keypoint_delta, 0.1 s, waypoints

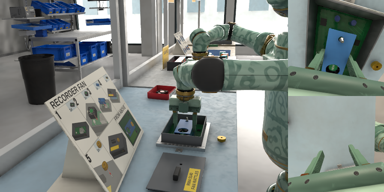R 243 346 1243, 1 100 0, 95 -1 -30, 68. L 141 436 971, 0 100 1, 96 0 -29, 57. Camera 1350, -1 30 95, 100 3 0

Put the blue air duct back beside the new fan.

R500500499499499501499500501 L500501500495501501506501498
